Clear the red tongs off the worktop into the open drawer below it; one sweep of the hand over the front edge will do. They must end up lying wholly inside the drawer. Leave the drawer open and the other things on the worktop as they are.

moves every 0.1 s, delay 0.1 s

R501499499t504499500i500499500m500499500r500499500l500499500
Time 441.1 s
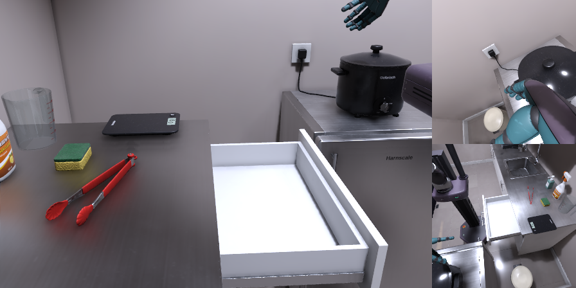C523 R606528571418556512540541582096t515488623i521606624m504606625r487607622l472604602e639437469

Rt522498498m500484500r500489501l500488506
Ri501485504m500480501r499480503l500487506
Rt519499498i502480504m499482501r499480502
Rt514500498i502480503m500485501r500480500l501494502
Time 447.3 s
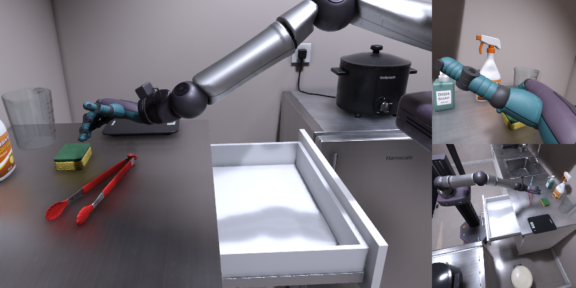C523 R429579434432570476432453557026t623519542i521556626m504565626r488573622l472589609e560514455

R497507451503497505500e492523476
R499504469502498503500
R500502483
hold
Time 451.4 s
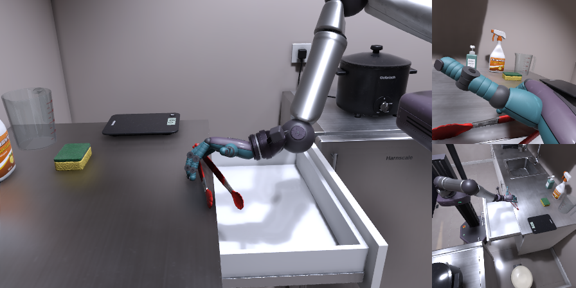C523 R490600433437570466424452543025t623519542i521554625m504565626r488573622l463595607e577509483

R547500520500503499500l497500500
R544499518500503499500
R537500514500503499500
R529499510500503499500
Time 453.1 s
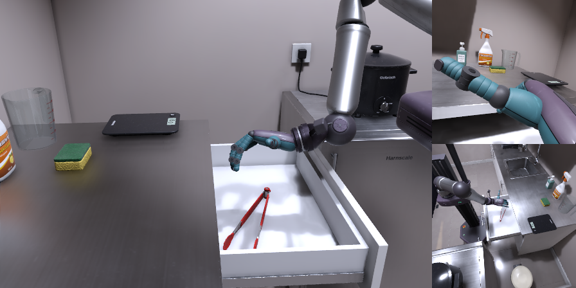C523 R513600443437571470425453547026t623519542i521555625m504565626r488573622l460595607e586505492

R514482500500506500500t479482545i500540502m500533500r500528500l510506498
R521467499500511500500t454474563i500542500m500533501r500529500l510510495
R524455499500515500500t426476560i500530497m500525499r500519499
R523446498500517500500t413487538i500515497
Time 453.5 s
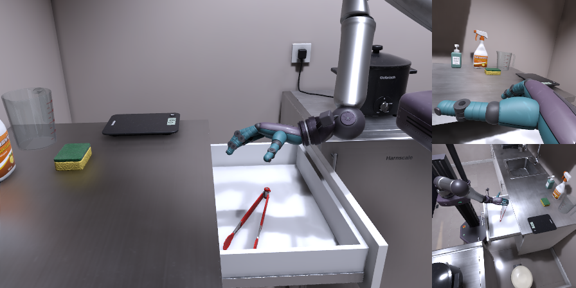C523 R517594443435571475429454553086t592496597i521595627m504598627r488602623l470602603e588501491

R520444498500517500500i500507498
R514451498501514500500i500504499
R510462498501511500500t490500500l501500500
R505476498l501499501
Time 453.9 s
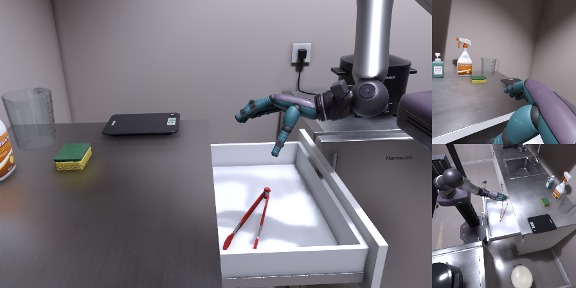C523 R522577443431571487440454565096t517488623i521606624m504606625r488606622l472604602e592488487

hold
Rl500501500
hold
hold
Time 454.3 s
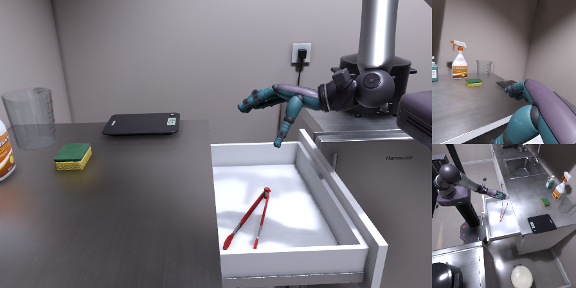C523 R523573443431571490442453567096t515488623i521606624m504606625r488606622l472604603e594483484

hold
hold
hold
hold
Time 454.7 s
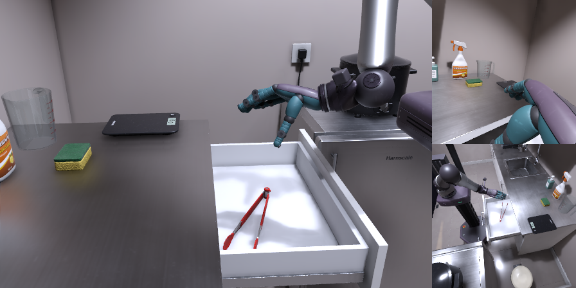C523 R523573443431571490442453567096t515488623i521606624m504606625r488606622l472603603e594483484

hold
hold
hold
hold
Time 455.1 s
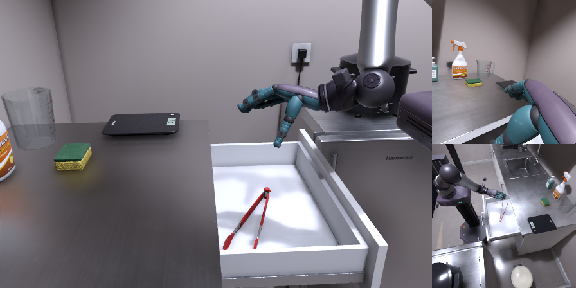C523 R523573443431571490442453567096t515488623i521606624m504606625r488606622l472603603e594483484

done
